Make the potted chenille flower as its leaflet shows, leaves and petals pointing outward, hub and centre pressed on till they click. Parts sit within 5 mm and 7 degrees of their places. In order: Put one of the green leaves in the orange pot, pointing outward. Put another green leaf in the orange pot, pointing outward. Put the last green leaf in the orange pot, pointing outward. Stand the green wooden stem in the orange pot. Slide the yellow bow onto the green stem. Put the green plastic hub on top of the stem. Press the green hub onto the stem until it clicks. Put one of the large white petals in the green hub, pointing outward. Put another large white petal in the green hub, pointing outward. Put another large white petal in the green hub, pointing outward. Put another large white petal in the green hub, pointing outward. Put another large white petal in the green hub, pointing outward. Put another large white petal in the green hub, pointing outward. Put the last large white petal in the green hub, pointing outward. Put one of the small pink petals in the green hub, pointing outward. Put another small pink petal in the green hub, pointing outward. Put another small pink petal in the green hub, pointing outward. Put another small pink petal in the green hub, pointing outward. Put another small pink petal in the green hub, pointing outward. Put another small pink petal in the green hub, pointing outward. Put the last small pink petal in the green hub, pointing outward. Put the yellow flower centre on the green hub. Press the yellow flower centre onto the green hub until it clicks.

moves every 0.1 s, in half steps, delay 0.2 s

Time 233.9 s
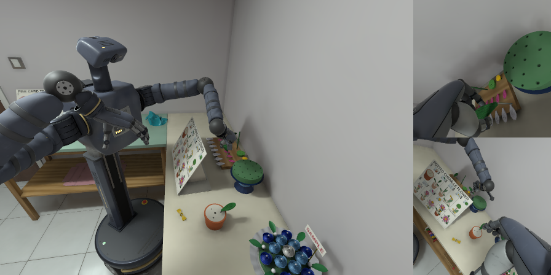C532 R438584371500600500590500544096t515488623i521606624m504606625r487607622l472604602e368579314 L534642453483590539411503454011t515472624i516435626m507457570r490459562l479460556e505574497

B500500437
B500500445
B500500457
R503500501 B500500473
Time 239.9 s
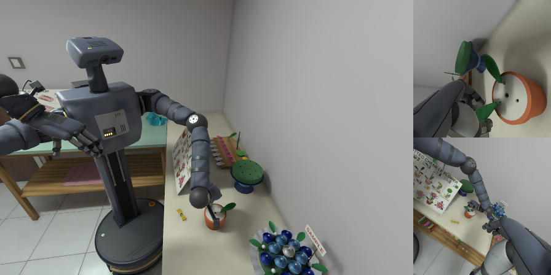C532 R412584358500600500599500516096t515488623i521606624m504606625r487607622l472604602e328580324 L511674390474588539420503440018t515476624i516431625m507457571r490459563l478460557e496594426

hold
L502494499r500500501
L504480495
L506468494500502500500
L510464497499504498500r500501501
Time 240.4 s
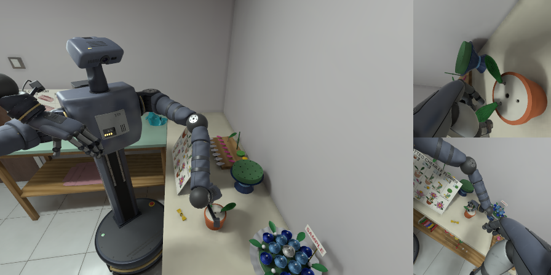C532 R412584358500600500599500516096t515488623i521606624m504606625r487607622l472604602e328580324 L512674390474588539420503440020t515478624i515428625m507457574r490459565l478461559e496594426

L522462506495516498500
L538456520488532500500
L548452533487546501500
L550452541489556504500e543432583
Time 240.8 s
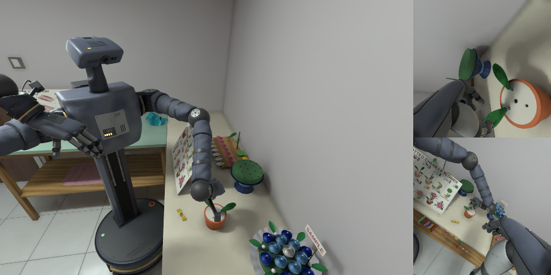C532 R412584358500600500599500516096t515488623i521606624m504606625r487607622l472604602e328580324 L514666389477589539417503444020t515478624i515428625m507457574r490460566l478461559e498588429

L551456543494560506500e536438585
L550460546498560505500e535460597
L555464550498556505500e535480609
L567466555497550506500e532496621
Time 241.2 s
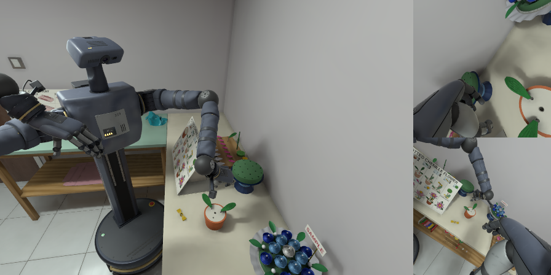C532 R412584358500600500599500516096t515488623i521606624m504606625r487607622l472604602e328579324 L527655399492592539401497487020t515478624i515428625m507457574r490460566l478461559e507574446

L579468561495540507500e524506623
L586474565490528508500
L579484561492530507500
L569492556495544503500
